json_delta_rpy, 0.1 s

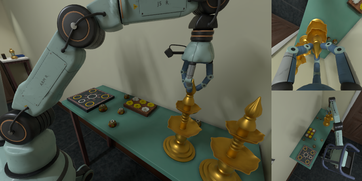R 349 -431 312, 1 -2 -100, 100 -4 1, 23, tips 0 -19 146, 17 10 147, -17 10 146. Base. Camera -84 -514 489, 72 55 -44, 61 -80 0

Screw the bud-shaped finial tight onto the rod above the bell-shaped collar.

{"arm": {"position": {"x": 0.2, "y": -0.3, "z": -0.7}, "rotation": {"roll": 0.1, "pitch": -0.2, "yaw": -11.0}, "grip": 0.06}}
